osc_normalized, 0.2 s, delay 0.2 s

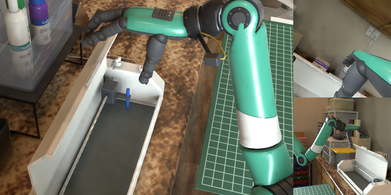R 666 -353 357, 51 -1 -86, 86 0 51, 119, tips 22 -14 152, 30 129 154, 6 130 155. Camera 479 317 897, 13 -72 -68, -97 -23 7

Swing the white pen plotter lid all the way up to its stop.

[-0.163, 0.001, 0.061, 0.000, 0.000, 0.000, -1.00, 0.000, 0.000, 0.000, 0.000, 0.000, 0.000, 0.000, 0.000, 0.000]
